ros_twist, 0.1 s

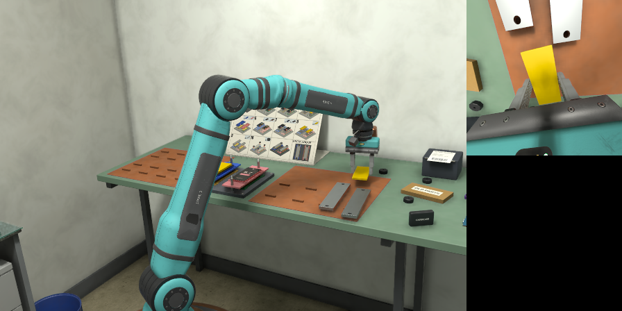R 583 -576 48, 0 0 -100, 16 99 0, 51. Base. Camera -1101 -532 683, 92 23 -32, 22 -97 -7

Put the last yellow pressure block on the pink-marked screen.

twist: {linear: {x: -0.025, y: 0.220, z: 0.048}, angular: {x: 0.00, y: 0.00, z: -0.13}}
gripper: {position: 0.047}
cmd_vel: {linear: {x: 0.000, y: 0.000}, angular: {z: 0.00}}
